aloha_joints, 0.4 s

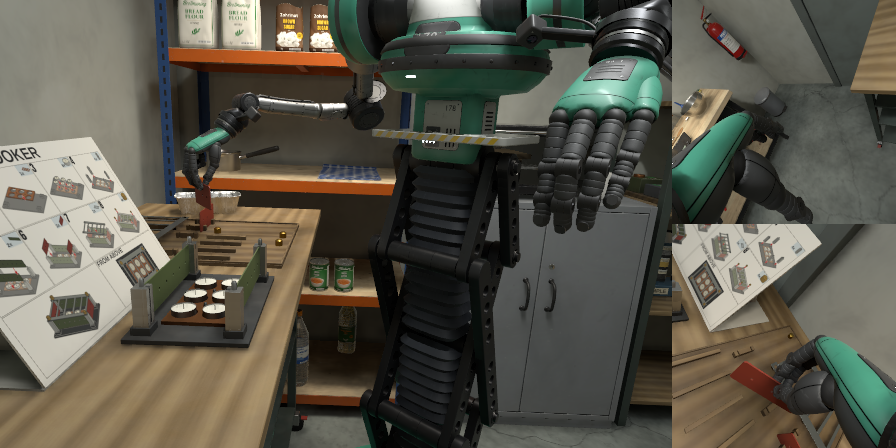R joints -49 22 46 126 48 -53 -3, 243 -493 1011, 6 0 -100, 95 -29 6, 0, tips 15 43 124, 24 53 125, 6 53 125, -10 43 56, -22 41 51. L joints -13 48 15 130 42 -79 20, 392 337 1113, 0 1 -100, -100 1 0, 96, tips 15 12 123, 21 -106 124, 4 -106 125, -13 -107 122, -28 -104 102. Torso joints 462. Base. Camera 852 445 1191, -74 -63 -24, -66 75 3
[-0.234, 0.833, 0.266, 2.270, 0.733, -1.374, 0.344, 1.00, 0.015, 0.012, 0.123, 0.021, -0.106, 0.124, 0.004, -0.106, 0.125, -0.013, -0.107, 0.122, -0.028, -0.104, 0.102, -0.860, 0.377, 0.798, 2.191, 0.840, -0.926, -0.049, 0.00, 0.015, 0.043, 0.124, 0.024, 0.053, 0.125, 0.006, 0.053, 0.125, -0.010, 0.043, 0.056, -0.022, 0.041, 0.051, 0.462, 0.000, 0.000, 0.000]

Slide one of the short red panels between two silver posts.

[-0.233, 0.833, 0.265, 2.270, 0.734, -1.374, 0.344, 1.00, 0.015, 0.012, 0.123, 0.021, -0.106, 0.124, 0.004, -0.106, 0.125, -0.013, -0.107, 0.122, -0.028, -0.104, 0.102, -0.846, 0.485, 0.665, 2.229, 0.941, -0.911, -0.192, 0.00, 0.023, 0.087, 0.094, 0.018, 0.031, 0.112, 0.004, 0.030, 0.110, -0.010, 0.043, 0.056, -0.021, 0.041, 0.051, 0.462, 0.000, 0.000, 0.000]
